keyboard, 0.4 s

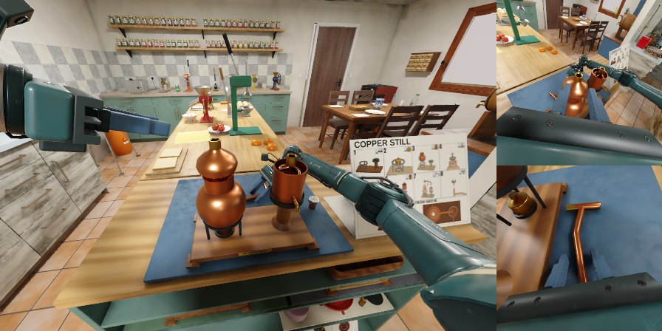R 28 430 494, -67 69 -26, -37 0 93, 42. L -146 81 257, 62 40 68, 74 0 -67, 33. Base. Head -17 31. Camera 458, 0 51 86, 100 0 0

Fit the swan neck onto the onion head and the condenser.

R> x42
